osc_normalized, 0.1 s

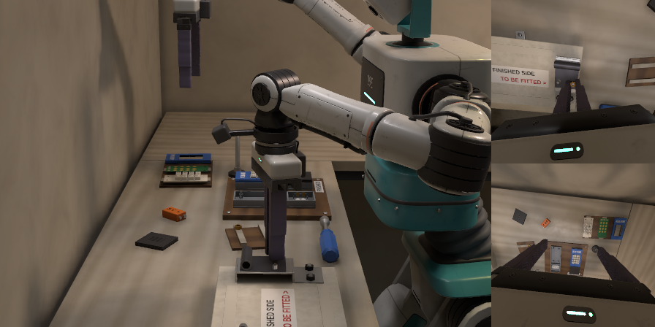R 499 -160 268, 0 0 -100, -13 -99 0, 128. L 362 329 72, 0 0 -100, 18 -98 0, 12. Base. Camera 471 1493 560, -5 -96 -28, -100 5 0

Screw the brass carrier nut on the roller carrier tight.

[0.000, 0.000, 0.000, 0.000, 0.000, 0.000, -1.00, 0.000, 0.000, 0.000, 0.003, -0.006, -0.327, 1.00, 0.000, 0.000, 0.000]
